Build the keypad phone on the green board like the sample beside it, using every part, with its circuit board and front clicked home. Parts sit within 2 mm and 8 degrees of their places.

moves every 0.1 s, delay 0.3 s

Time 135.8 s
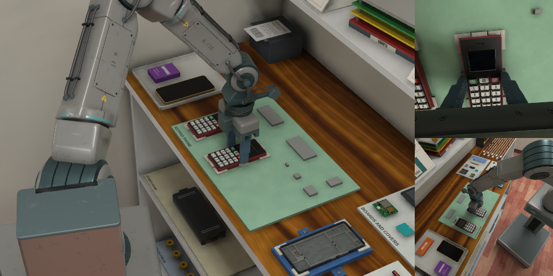C540 R519768560501600501545500410053e463646536

R499517500
R499511500
R499504500
R500499500
R500495500
R500493500
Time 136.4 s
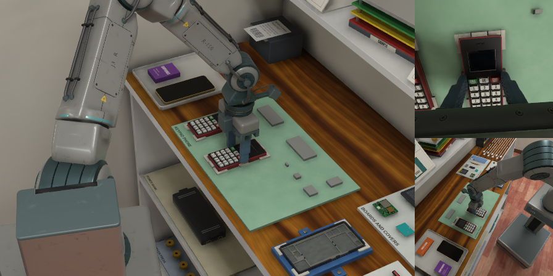C540 R519768560500600500545500410053e463646536

R499494500
hold
R500499500
hold
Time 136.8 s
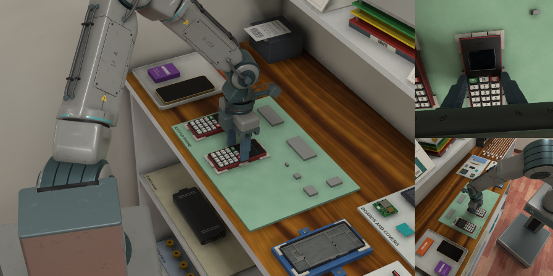C540 R519766560500600500545500410053e462645535

hold
R499490499500500500540
R497479498500500500540
R490467495500500500540
R482462492500500500518e476475481
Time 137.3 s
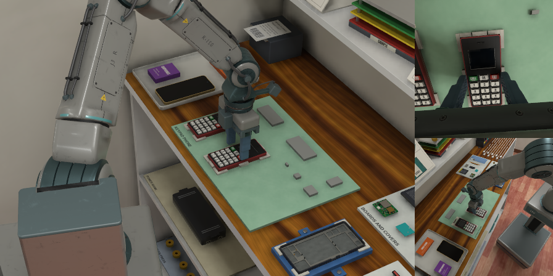C540 R518766560500600500545500411053e462644535

R474463488
R469468485
R473478486
R480487489
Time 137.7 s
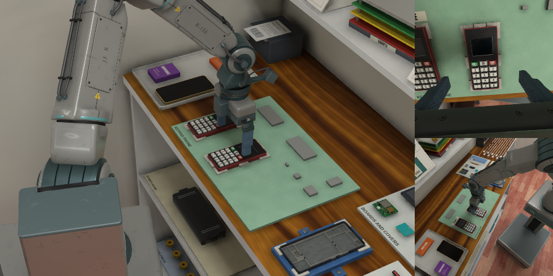C540 R515754558500600500545500411109e456636529

R489495495
hold
hold
hold
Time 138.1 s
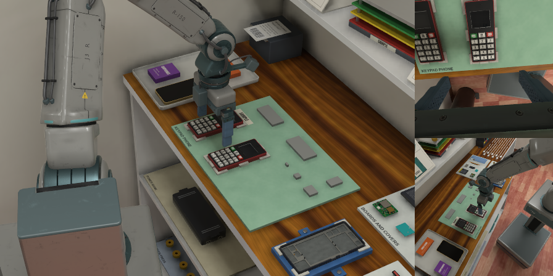C540 R504744553501600501545500411109e447627519

hold
hold
hold
hold
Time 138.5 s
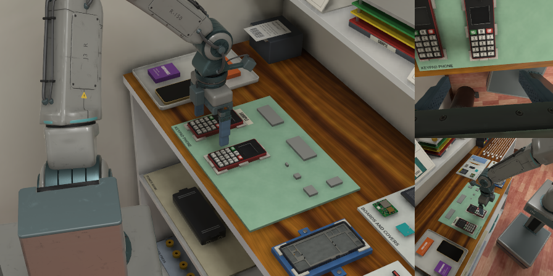C540 R503743552500600500545500411109e446626518

hold
hold
hold
hold
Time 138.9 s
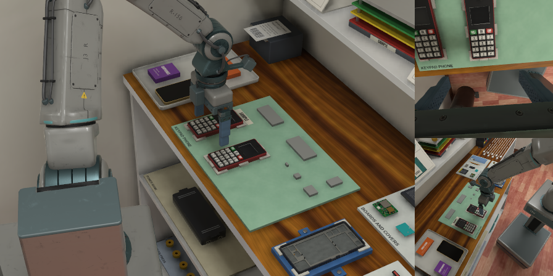C540 R503743552500600500545500411109e446626518

hold
hold
hold
hold
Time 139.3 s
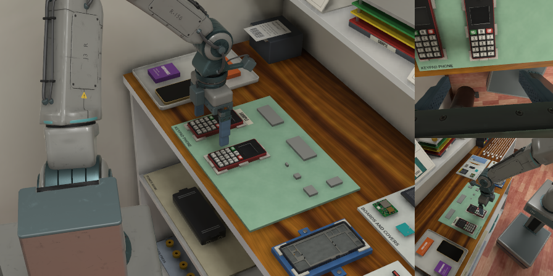C540 R503743552500600500545500411109e446626518

done
